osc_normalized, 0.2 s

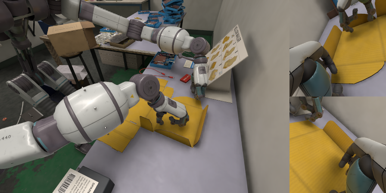R 813 -66 32, -3 -1 -100, 98 22 -3, 41, tips 21 16 148, 21 100 149, 8 54 93. L 895 156 26, 4 -10 -99, -38 92 -10, 16, tips 24 -32 133, 26 -82 135, 9 -54 93. Base. Camera 845 -413 533, -29 66 -70, 93 36 -5

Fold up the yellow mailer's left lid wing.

[0.000, 0.000, 0.000, 0.000, 0.000, 0.000, 0.30, 0.000, 0.000, 0.000, 0.000, 0.000, 0.000, 0.000, 0.000, 0.000, 0.010, 0.018, -0.063, -0.010, -0.002, 0.019, 0.73, 0.000, 0.000, 0.000, 0.000, 0.000, 0.000, 0.000, 0.000, 0.000, 0.000, 0.000, 0.000]
